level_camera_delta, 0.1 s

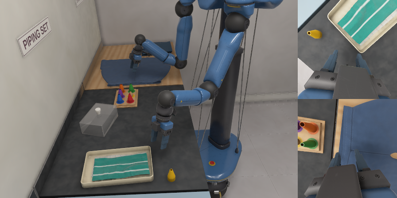R -164 776 1663, -31 95 2, -31 -12 94, 46. L -6 799 889, -20 97 -16, -64 0 77, 58. Base. Camera 1692, -3 53 85, 100 6 0

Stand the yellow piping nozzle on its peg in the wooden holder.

R500500500 L518503450500489500500 B500500500
